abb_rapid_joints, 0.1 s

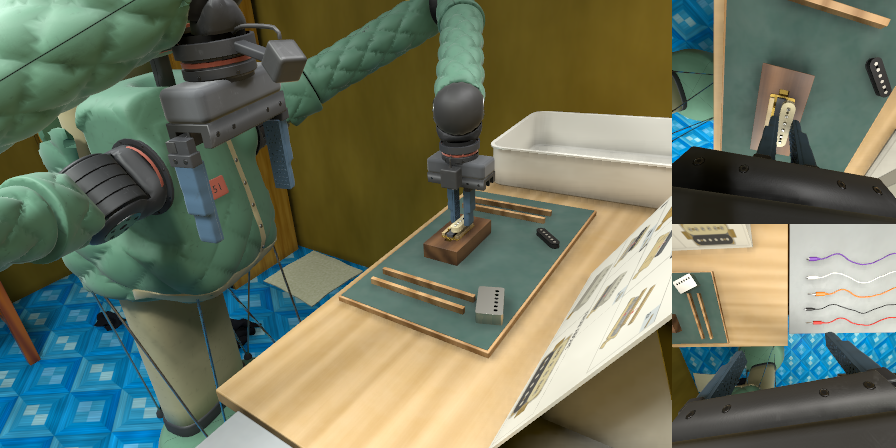R joints 130 70 -97 118 -63 110 -128, 560 -400 329, 0 0 -100, 0 -100 0, 110. L joints 119 38 -115 121 106 -74 154, 629 92 74, 0 2 -100, 98 -21 0, 16. Torso joints 467. Camera 866 -745 515, -47 76 -45, 88 46 -13
T_ROB_R: MoveAbsJ [130.4,70.4,-97.3,118.0,-63.0,110.2,-128.4], vmax, fine, tool0;
T_ROB_R: g_MoveTo 110.0;
T_ROB_L: MoveAbsJ [118.9,38.1,-115.1,121.4,105.6,-74.1,153.9], vmax, fine, tool0;
T_ROB_L: g_MoveTo 16.4;
Set_torso [466.9];

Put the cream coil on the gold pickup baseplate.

T_ROB_L: MoveAbsJ [118.7,37.9,-115.4,121.7,104.7,-73.8,154.7], vmax, fine, tool0;
T_ROB_L: g_MoveTo 0.1;
